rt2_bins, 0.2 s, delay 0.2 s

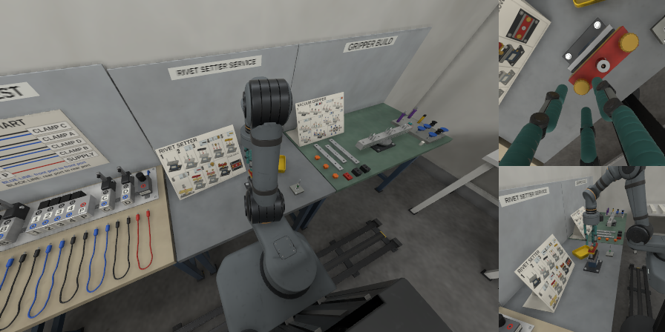R 488 -86 235, 0 0 -100, -5 -100 0, 43. Camera 12 138 823, 60 -26 -75, -40 -92 0

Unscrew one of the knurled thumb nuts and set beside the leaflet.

0 128 128 115 128 128 128 170
